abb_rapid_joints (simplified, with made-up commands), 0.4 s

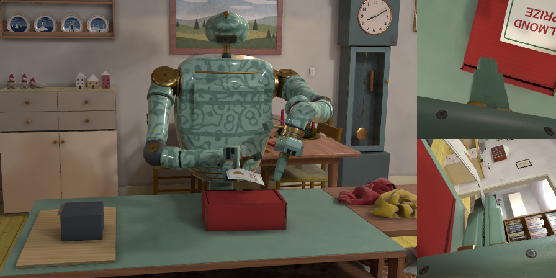R joints 46 13 -74 97 -10 -117 35, 550 -79 157, 93 -37 1, -1 -1 100, 0. L joints 82 12 -67 55 106 -94 -26, 626 62 152, 14 -35 -93, -99 2 -15, 0. Torso joints 343. Base. Camera 2117 -384 545, -97 16 -18, 16 99 1
T_ROB_R: MoveAbsJ [45.7,13.3,-73.9,96.8,-9.8,-117.0,35.2], v10, fine, tool0;
T_ROB_R: g_MoveTo 0.5;
T_ROB_L: MoveAbsJ [82.1,12.0,-67.4,55.2,106.0,-94.0,-25.9], v10, fine, tool0;
T_ROB_L: g_MoveTo 0.0;
Set_torso [343.4];
Set_base [0.0,0.0,0.0];

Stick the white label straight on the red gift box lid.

T_ROB_R: MoveAbsJ [44.4,12.6,-74.8,91.6,-12.2,-115.0,38.4], v80, fine, tool0;
T_ROB_R: g_MoveTo 5.1;
T_ROB_L: MoveAbsJ [82.0,12.0,-67.5,55.5,105.9,-94.0,-25.7], v10, fine, tool0;
Set_base [-0.1,0.1,0.0];
